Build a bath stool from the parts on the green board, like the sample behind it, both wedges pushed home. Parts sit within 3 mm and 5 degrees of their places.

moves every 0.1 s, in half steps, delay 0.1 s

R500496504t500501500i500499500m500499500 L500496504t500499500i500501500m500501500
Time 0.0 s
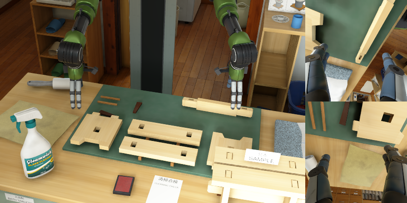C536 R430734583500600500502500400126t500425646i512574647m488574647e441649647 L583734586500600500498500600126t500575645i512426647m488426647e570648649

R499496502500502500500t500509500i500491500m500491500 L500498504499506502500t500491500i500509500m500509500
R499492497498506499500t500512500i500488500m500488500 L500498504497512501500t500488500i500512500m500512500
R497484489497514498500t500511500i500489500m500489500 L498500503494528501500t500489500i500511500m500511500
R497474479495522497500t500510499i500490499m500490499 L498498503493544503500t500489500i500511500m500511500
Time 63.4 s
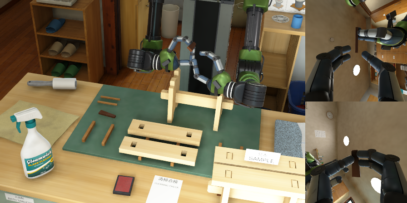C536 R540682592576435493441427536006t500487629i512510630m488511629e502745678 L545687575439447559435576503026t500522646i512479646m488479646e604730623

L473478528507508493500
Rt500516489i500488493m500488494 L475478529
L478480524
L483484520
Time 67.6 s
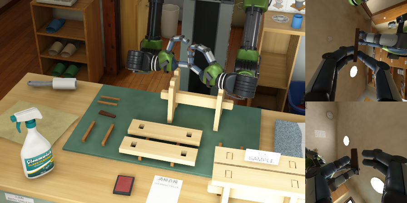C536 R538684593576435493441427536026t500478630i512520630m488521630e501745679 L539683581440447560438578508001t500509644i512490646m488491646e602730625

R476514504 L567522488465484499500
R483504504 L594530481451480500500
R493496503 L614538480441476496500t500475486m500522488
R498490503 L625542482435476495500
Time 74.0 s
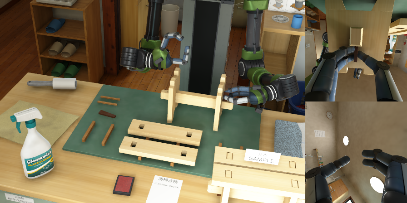C536 R533680593576435493441427536026t500478630i512520630m488521630e500745677 L578735584408526530468496405002t500509645i512490646m488491646e619749664

Lt500488494i500511495m500512494
Lt500501500i500501500m500501500
Lt500501500i500499500m500499500
Lt500502500i500497500m500497500
Lt500503500i500496500m500496500
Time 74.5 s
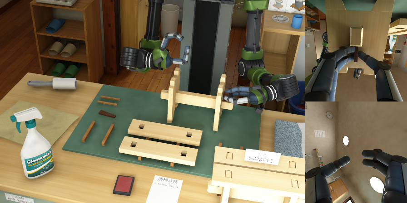C536 R533680593576435493441427536026t500478630i512520630m488521630e500745677 L578735583408526530468496405006t500512645i512488646m488490646e619749664

hold
Li500498500m500497500
Lt500502500
hold
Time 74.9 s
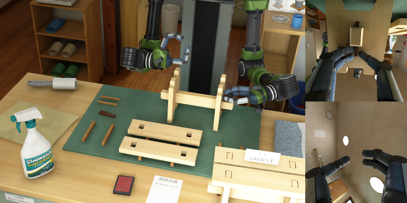C536 R533680593576435493441427536026t500478630i512520630m488521630e500745677 L578735583408526530468496405013t500516645i512485646m488486646e619749664

Lm500499500
L504498500t500501500m500499500
L513496499t500501500i500499500m500499500
L528492494
L541486488m500499500
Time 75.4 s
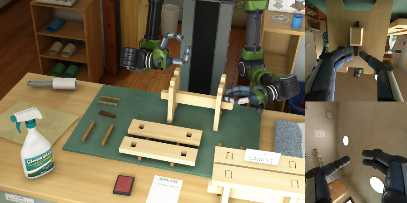C536 R533680593576435493441427536026t500478630i512520630m488521630e500745677 L579734583408526530468496405015t500517645i512485646m488485646e619748663

R501498503 L547486485
L541486488
L529490492
hold
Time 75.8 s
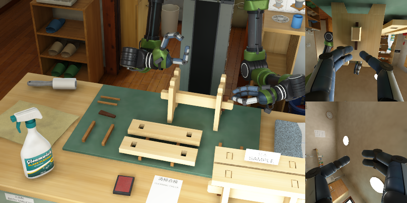C536 R534680593576435493441427536026t500478630i512520630m488521630e500745677 L586732581408526530468496405015t500517645i512484646m488484646e621747659

hold
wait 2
Rt500498502i500503503m500502502
Rt500486511i500514511m500513511
Rt500467517i500533517m500532517 L501498503
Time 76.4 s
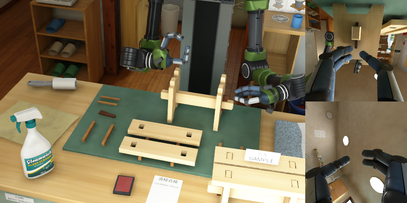C536 R533680593576435493441427536029t500476631i512522632m488522632e500745677 L587732580408526530468496405015t500517645i512484646m488484646e622747659

Rt500456513i500541514m500541514
Rt500463505i500535506m500536506
Rm500520500
Rt500491498i500512498m500512498
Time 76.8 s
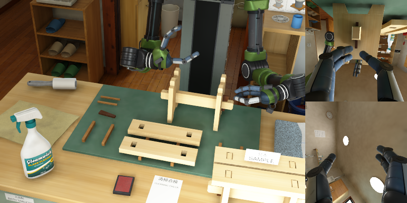C536 R534680593576435493441427536118t500431647i512566648m488566648e500745677 L587732580408526530468496405015t500517645i512484646m488484646e622747659

hold
hold
Rt500499500 Lt500503501i500497501m500497501
Lt500517505i500483505m500483505
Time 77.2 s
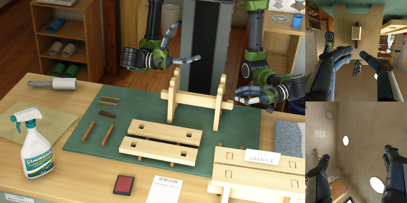C536 R533680593576435493441427536126t500425645i512574647m488573647e500745677 L587732580408526530468496405016t500517646i512484646m488484646e622747659

Lt500538505i500467505m500467505
Lt500549500i500452500m500452500
Lt500539496i500461497m500461497
Lt500525495i500472495m500472495
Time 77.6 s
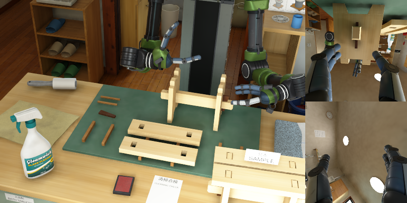C536 R533680593576435493441427536126t500425645i512574647m488573647e500745677 L587732580408526530468496405108t500564649i512439650m488439650e622747659

hold
hold
Lt500501499
R498496503499500502500t500509500i500491500m500492500 L498496496503504499500t500491499i500508499m500508499
R494490506497502505500t500512500i500488500m500488500 L493492484508508495500t500488500i500512500m500512500
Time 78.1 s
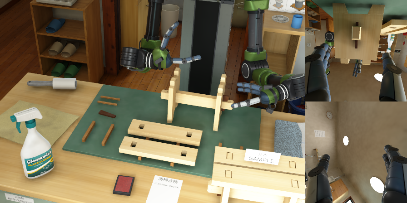C536 R533680593576435493441427536126t500425646i512574647m488573647e500745677 L587732580408526530468496405126t500575646i512427647m488427647e622747658

R487480509497506512500t500511500i500489500m500489500 L482484465515518491500t500489499i500511499
R479468511496510518500t500511499i500489499m500489499 L468472442527526484500t500490499i500511499m500510499
R473454514494516525500t500511500i500489500m500489500 L446458424535534475500t500489500i500511500m500510500
R467444515494520529500t500511500i500489500m500489500 L425446413541540464500t500488500i500512500m500511500
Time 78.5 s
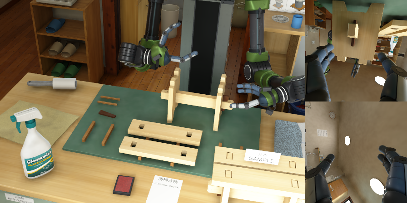C536 R531677594580441492448424539100t500441646i512558647m488557647e498744674 L584729574414527543458508410101t500560645i512442646m488442647e623741642

R463438517493524531500t500512500i500488500m500488500 L401440414541540457500t500488500i500513499m500512500
R465438518492524528500t500511500i500488500m500488500 L381438426536536450500t500489497i500512495m500511498
R468438520491524525500t500511500i500488500m500488500 L364444445528530444500t500488492i500513490m500511493
R471440520493524522500t500512500i500488500m500488500 L354452465520524442500t500487486i500513486m500512487
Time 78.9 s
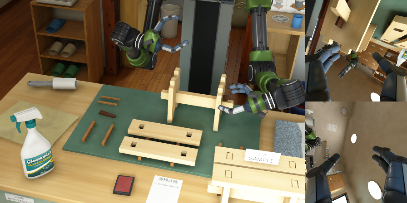C536 R526667596588455482468419548072t500454646i512544647m488544647e492740669 L568720560434532568445541427071t500545644i512458644m488456646e613722614

R475442517493522519500t500512500i500488500m500488500 L349466485511520441500t500488487i500511489m500512486
R478448517492522516500t500512500i500488500m500488500 L345476499502516440500t500489491i500510493m500511490
R482450514490520515500t500512500i500488500m500488500 L344490515494514442500t500489496i500509498m500510496
R483454513491520514500t500503500i500499500m500499500 L345500528487514442500t500501500i500502499m500499500
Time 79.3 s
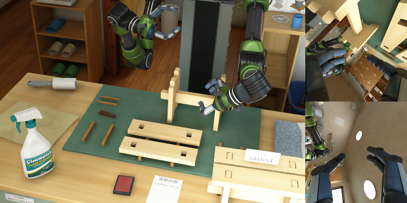C536 R522658598589464472484418555044t500469646i512530647m488530647e487737664 L543715556456545578455564438041t500530630i512473631m488471631e593704603

R485456512491520514500t500509498i500493499m500493499 L348514539477514446500t500493497i500509498m500506498
R485460512493520512500t500504500i500496500m500496500 L351524548469514448500t500498499i500501500m500502499
R486466510491520514500t500505500i500495500m500495500 L357536554460516451500t500490496i500506498m500508497
R487472506491520514500t500504499i500496499m500496499 L361546559452518456500t500498501i500499501m500502501
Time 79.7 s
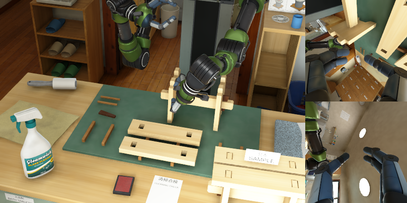C536 R518652600588470463498420560030t500476645i512523646m488523647e483733660 L517718562481565574471568433030t500524628i512479630m488475630e571694607

R486480500490520515500t500515495i500489497m500488497 L366556562446520462500t500497499i500503499m500503499
R483488497492522516500t500504499i500497499m500497499 L371564563442522468500t500502502i500498501m500500501
R479498492494522517500t500496502i500502501m500502501 L375570563438526478500
R475510487497524519500t500492503 L380576564437528487500
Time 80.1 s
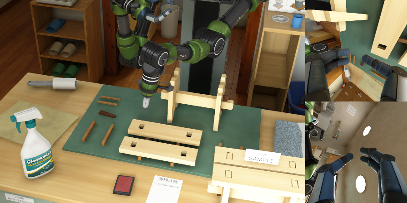C536 R515649599585476454512424563015t500485643i512517645m488516645e481731658 L495729571506585552476552418026t500522628i512479630m488478630e553691620

R468526483500524523500i500503501 L384582564438530497500
R462540478503526525500 L389588565444530507500
R458552476505526527500 L398586561453528518500
R460556477507526526500 L413580556463524524500
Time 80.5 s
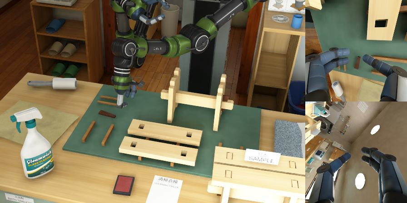C536 R509654596581486442531427561025t500478645i512521646m488521646e481731658 L475743581515597518462523410028t500523629i512478630m488478630e544699636

R465552480509522522500 L431566546473518523500
R472542487508516517500 L454550535483512520500
R483528494507510511500 L472532522490508515500
R492514497
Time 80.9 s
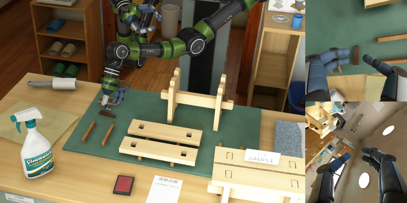C536 R502663592574499433547429553026t500478645i512521646m488521647e482733661 L462754588504600502451504413028t500523629i512478630m488478630e545707644

R500504500501502503500
hold
hold
hold
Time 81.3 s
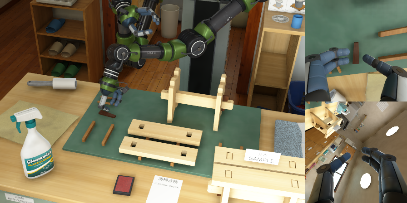C536 R502664592573500432549430552026t500478645i512521646m488521647e482733661 L461755589501600501449502414028t500523629i512478630m488478630e545708644

hold
hold
R506498501 L506498501
R507498500
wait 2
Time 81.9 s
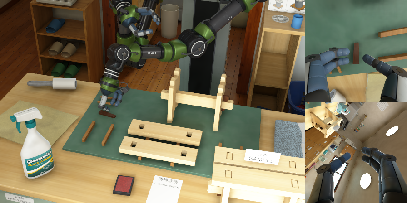C536 R502664591573501432549430552026t500478645i512521646m488521647e482733661 L461755589501600501449501414028t500523629i512478630m488478630e546708644

hold
hold
L503510502
L504522500
L504538500
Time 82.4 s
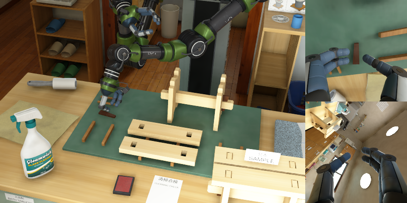C536 R502664591573500432549430552026t500478645i512521646m488521647e482733661 L462757589501600501449502414028t500523629i512478630m488478630e546708644

L503544499
L502542501
L502532501
L503520502
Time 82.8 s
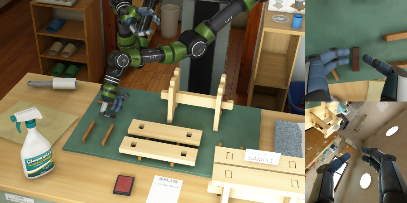C536 R502664591573500432549430552026t500478645i512521646m488521647e482733661 L462764588501600501450502414028t500523629i512478630m488478630e546709644

L503510502
hold
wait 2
Lt500495500i500505500m500505500
hold
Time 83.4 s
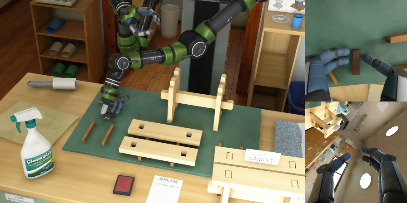C536 R502664591573500432549430552026t500478645i512521646m488521647e482733661 L462766588501600501450502414028t500523629i512478630m488478630e546709644

hold
Lt500495500i500505500m500505500
Lt500495500i500505500
Lt500495500m500505500
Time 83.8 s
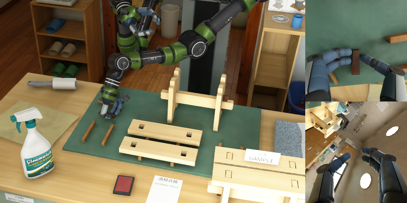C536 R502664591573500432549430552026t500478645i512521646m488521647e482733661 L462766588501600501450502414015t500517629i512484630m488484630e546709644

Lt500495500i500505500m500505500
Lt500497498i500502499m500502499
Lt500491494i500507496m500506496
Lt500485489i500511493m500511493
Lt500485489i500513493m500512493
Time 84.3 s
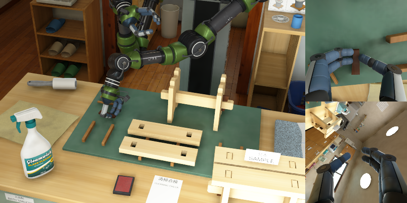C536 R502664591573500432549430552026t500478645i512521646m488521647e482733661 L462765588501600501450501414007t500512627i512487630m488487630e546709644

Lt500488493
Lm500512494
Lt500487492i500513493m500513493
hold
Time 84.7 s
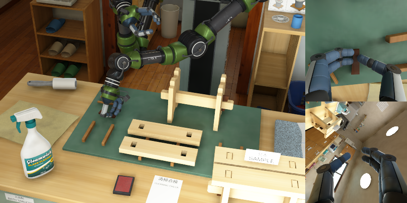C536 R502664591573500432549430552026t500478645i512521646m488521647e482733661 L462765588501600501450501414007t500511627i512487630m488487630e546709644

hold
L503500502
R502498501 L503494502
R497494501501498503500 L508484503499496502500
R492490502500494507500 L515470502496490502500
R478482505500490512500 L532446501490476505500
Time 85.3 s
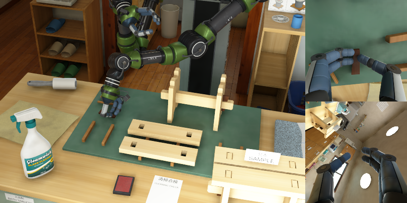C536 R502664591573501432549430552026t500478645i512521646m488521647e481732660 L462764589501600501450501413006t500511628i512488630m488488630e547710645

R464476505497486517500 L551426501482464510500
R447472509493482522500 L575408505474448515500
R438472513491482525500 L592394508467436519500
R438480516487486525500 L603386508463430524500
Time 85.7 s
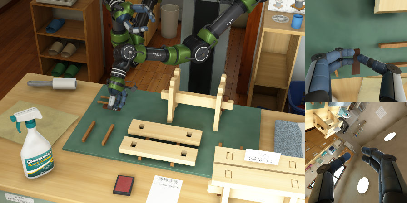C536 R495660592579507439551436558026t500478645i512521646m488521647e472726656 L471752588495599490471489405006t500512628i512488630m488488630e554721651

R446492518484492521500 L611382508460428527500
R460510515483496515500 L613384507459428531500
R475530510485498512500 L616386507458428533500
R496552500490498505500 L619392506457430534500
